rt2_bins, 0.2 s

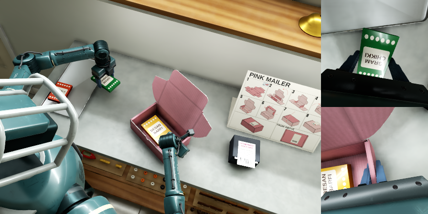R 561 -112 38, 50 0 -87, 1 -100 0, 10. L 492 361 102, 0 1 -100, 98 20 0, 74. Base. Camera 70 -401 1186, 41 37 -84, 75 -66 7

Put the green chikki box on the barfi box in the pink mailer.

0 128 128 128 128 128 128 234 128 86 136 129 128 124 92 128 128 128
